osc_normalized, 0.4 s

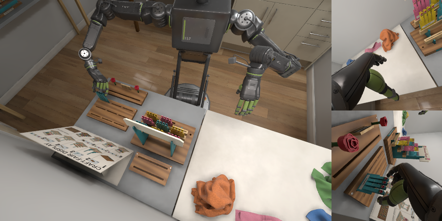R 438 -521 112, 68 -12 -72, 17 99 0, 44, tips 15 6 124, 15 87 126, 7 43 74, -10 40 66, -21 39 59. L 435 249 236, 0 0 -100, -100 0 0, 96, tips 15 12 123, 21 -106 124, 4 -106 125, -13 -107 122, -28 -104 102. Base. Camera 870 13 876, -45 -13 -88, -21 98 -3

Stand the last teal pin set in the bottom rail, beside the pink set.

[0.000, -0.004, -0.022, 0.000, 0.000, 0.000, 0.21, 0.000, 0.032, 0.000, 0.000, -0.026, 0.000, 0.000, 0.000, 0.000, 0.000, 0.000, 0.000, 0.000, 0.000, 0.000, 0.000, 0.000, 0.000, 0.000, 0.000, 0.000, -1.00, 0.000, 0.000, 0.000, 0.000, 0.000, 0.000, 0.000, 0.000, 0.000, 0.000, 0.000, 0.000, 0.000, 0.000, 0.000, 0.000, 0.000, 0.000]
